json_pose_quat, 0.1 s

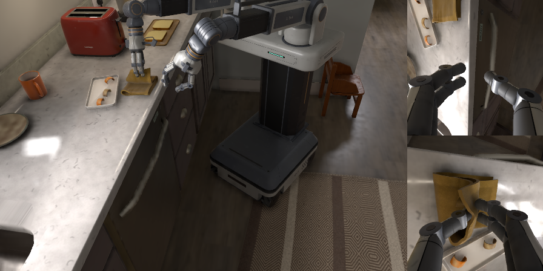R 629 -226 981, 30 25 -92, 72 58 39, 0, tips 0 -9 145, 12 8 147, -12 9 147. L 667 21 1040, 29 -49 -82, -42 70 -57, 27, tips 0 22 145, 12 -21 146, -12 -21 146. Camera 1281 789 1682, -51 -53 -68, -67 74 -7
{"right": {"position": [0.629, -0.226, 0.981], "rotation": [0.081, 0.424, 0.884, 0.179], "gripper": 0.000, "thumb": [0.000, -0.009, 0.145], "index": [0.012, 0.008, 0.147], "middle": [-0.012, 0.009, 0.147]}, "left": {"position": [0.667, 0.021, 1.040], "rotation": [0.077, -0.254, 0.920, -0.289], "gripper": 0.027, "thumb": [0.000, 0.022, 0.145], "index": [0.012, -0.021, 0.146], "middle": [-0.012, -0.021, 0.146]}}

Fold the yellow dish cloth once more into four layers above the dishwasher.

{"right": {"position": [0.612, -0.235, 0.993], "rotation": [0.040, 0.431, 0.897, 0.095], "thumb": [0.000, 0.003, 0.139], "index": [0.012, -0.003, 0.142], "middle": [-0.012, -0.003, 0.142]}, "left": {"gripper": 0.026, "middle": [-0.012, -0.022, 0.147]}}
